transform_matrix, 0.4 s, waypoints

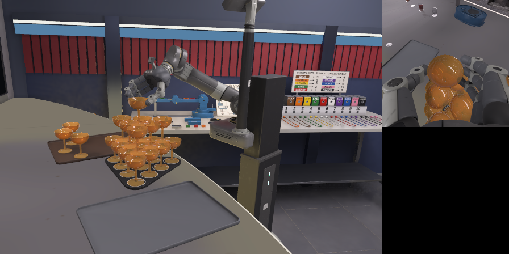R 49 701 323, -14 81 -57, 99 17 0, 78, tips 0 -52 176, 30 43 178, 0 50 178, -30 43 178. Base. Camera -957 1402 575, 68 -67 -29, -69 -72 3
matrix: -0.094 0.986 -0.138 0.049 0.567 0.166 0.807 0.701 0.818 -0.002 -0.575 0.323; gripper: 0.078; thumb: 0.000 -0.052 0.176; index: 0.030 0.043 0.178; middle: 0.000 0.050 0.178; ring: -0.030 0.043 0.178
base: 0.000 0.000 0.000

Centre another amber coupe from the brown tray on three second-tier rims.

matrix: -0.093 0.986 -0.137 0.050 0.567 0.165 0.807 0.701 0.819 -0.003 -0.574 0.323; gripper: 0.084; thumb: 0.000 -0.055 0.176; index: 0.030 0.046 0.178; middle: 0.000 0.054 0.178; ring: -0.030 0.046 0.178
